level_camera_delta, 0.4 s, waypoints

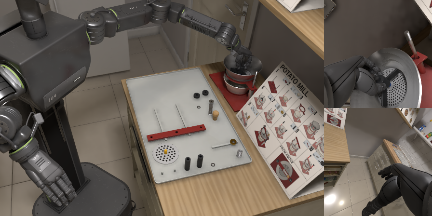R -254 693 430, 0 100 0, 84 0 -54, 81, tips 13 -10 103, 18 89 104, 3 90 105, -11 90 102, -24 88 86. L 359 876 1148, 2 100 -1, -96 2 -29, 16, tips 13 -24 104, 20 -53 106, 5 -53 105, -9 -36 47, -18 -36 42. Base. Camera 1012, 0 70 71, 100 0 0

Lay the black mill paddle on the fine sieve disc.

L500511501500500500485t502482494i499511496m500509496r500500500l500500500 B500500500
